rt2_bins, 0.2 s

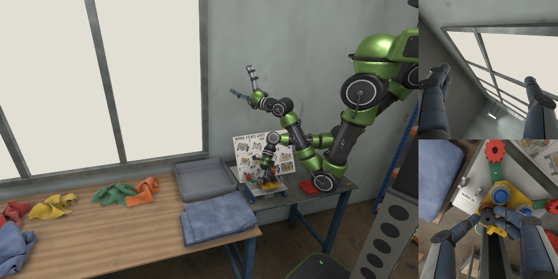R 454 207 135, 1 -1 -100, 35 -94 1, 24, tips 0 -23 145, 12 18 146, -12 18 146. L 561 327 688, 77 16 62, 60 13 -79, 126, tips 0 75 145, 12 -74 147, -12 -74 147. Base. Camera -218 1068 924, 72 -52 -45, -58 -81 -1

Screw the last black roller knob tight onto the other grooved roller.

0 128 128 128 128 128 206 216 128 129 128 128 127 129 128 127 128 128 128 128 128 128 128 0 128 128 128 128 128 128 128 128 128 128 128 128
